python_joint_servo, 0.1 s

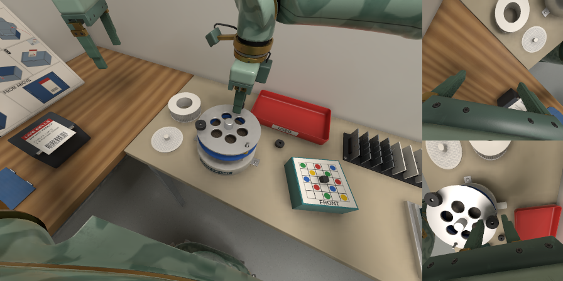R joints 125 3 -101 80 -100 100 -43, 518 43 133, 0 1 -100, 100 -6 0, 37. L joints 123 63 -87 90 152 -139 13, 528 403 206, 0 0 -100, -94 -35 0, 110. Torso joints 189. Base. Head 17 56. Camera 204 22 409, 54 17 -83, 30 -95 0
right.servo_j([2.174, 0.054, -1.762, 1.403, -1.749, 1.749, -0.756])
right.gripper.move(0.037)
left.servo_j([2.147, 1.107, -1.510, 1.577, 2.647, -2.430, 0.220])
left.gripper.move(0.110)
torso.move(0.189)
base.move(0.000, 0.000, 0.000)
head.move(0.302, 0.972)

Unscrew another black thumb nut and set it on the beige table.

right.servo_j([2.161, 0.057, -1.745, 1.411, -1.777, 1.762, -0.254])
